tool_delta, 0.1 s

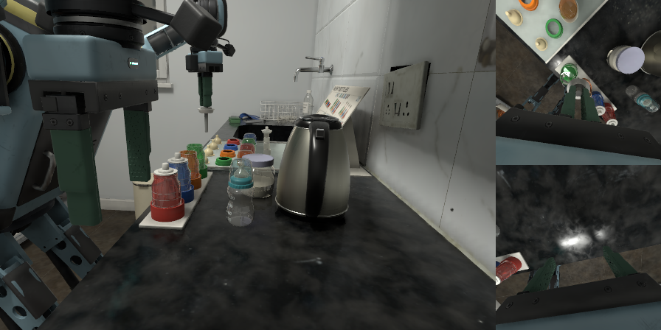R -116 97 257, 0 100 1, -7 1 -100, 89. L -109 58 797, 2 100 0, 53 -1 -85, 11. Base. Camera 276, 1 27 96, 100 -3 0

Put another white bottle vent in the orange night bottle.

R500500500500500500500 L455525504500499500489 B500500500
